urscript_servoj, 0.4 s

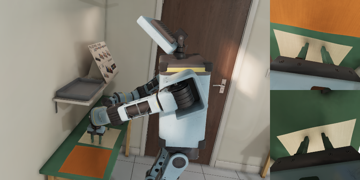R joints 42 29 -53 76 48 -80 -53, 453 -229 14, 0 5 -100, -100 5 0, 43. L joints 68 -5 -100 45 77 -61 -38, 463 -39 14, 0 -9 -100, 100 -5 0, 43. Torso joints 520. Base. Camera 128 1070 804, 9 -94 -33, -99 -12 9
servoj([0.7373, 0.5052, -0.9217, 1.3230, 0.8294, -1.3986, -0.9295]) # right
rq_move(154) # right
servoj([1.1865, -0.0930, -1.7506, 0.7770, 1.3437, -1.0654, -0.6680]) # left
rq_move(156) # left
set_torso([0.520])
set_base([0.000, 0.000, 0.0000])

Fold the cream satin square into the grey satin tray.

servoj([0.7394, 0.5036, -0.9222, 1.3202, 0.8275, -1.3971, -0.9299]) # right
servoj([1.1878, -0.0871, -1.7522, 0.7871, 1.3362, -1.0551, -0.6601]) # left
